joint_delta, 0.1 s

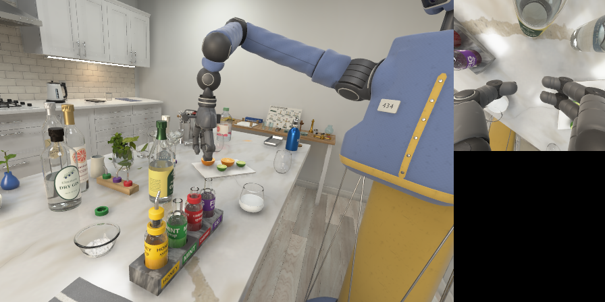R joints 121 51 -126 118 -73 10 -111, 664 -349 159, 0 -3 -100, -12 -99 3, 41, tips 0 -33 159, 15 31 160, -15 31 160. Torso joints 777. Base. Camera 967 363 423, -46 -84 -29, -88 46 9

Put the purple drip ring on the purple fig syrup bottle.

R511549479511490483461501t500500500i500500500m500500500 B500500500
